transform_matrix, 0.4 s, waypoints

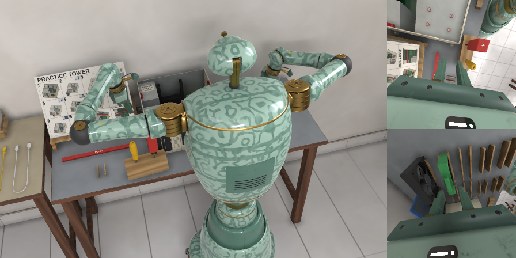R 435 -268 934, 0 26 -96, -100 0 0, 34. L 331 384 1081, 0 -24 -97, -100 -1 0, 24. Base. Camera -1016 329 2238, 70 -11 -70, -21 -98 -6
right matrix: 0.001 -1.000 0.001 0.435 -0.965 -0.001 0.263 -0.268 -0.263 -0.001 -0.965 0.934; gripper: 0.034
left matrix: 0.010 -1.000 0.000 0.331 -0.970 -0.010 -0.242 0.384 0.242 0.002 -0.970 1.081; gripper: 0.024
base: 0.000 0.000 0.000

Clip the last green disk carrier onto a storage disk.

right matrix: 0.021 -1.000 0.001 0.440 -0.961 -0.020 0.277 -0.264 -0.277 -0.006 -0.961 0.891
